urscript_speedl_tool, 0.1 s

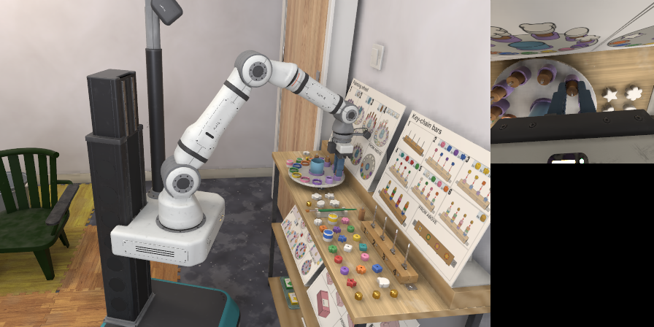R 351 592 1276, 0 100 0, 12 0 -99, 18. Base. Camera 655, 1 41 91, 100 -2 0

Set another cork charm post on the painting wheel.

speedl(in_tool([0.000, 0.000, 0.000, 0.00, 0.00, 0.00]), a=5)
rq_move(181)
set_base([0.000, 0.000, 0.00])
